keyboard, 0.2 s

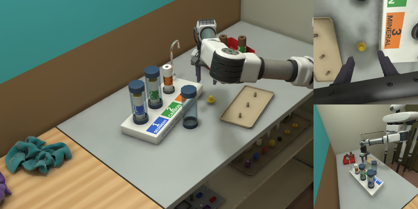R 115 990 1497, -1 100 0, -94 -1 35, 54. Base. Camera 1949, -5 59 81, 100 8 0

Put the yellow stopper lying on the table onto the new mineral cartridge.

> d10 f20 s2 e1
